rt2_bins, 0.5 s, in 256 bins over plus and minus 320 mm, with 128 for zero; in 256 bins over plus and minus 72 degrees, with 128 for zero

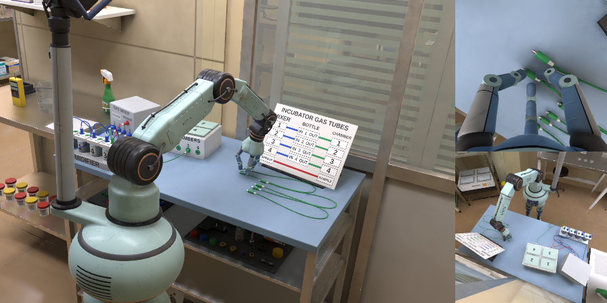R 610 -105 28, 0 26 -97, -4 -97 -26, 19, tips 0 -18 147, 15 9 146, -15 9 147. Base. Camera -1013 -704 897, 84 35 -42, 41 -91 5

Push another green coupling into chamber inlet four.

0 128 128 125 128 128 129 220 128 128 128 128 128 128 128 128 128 128 128 128
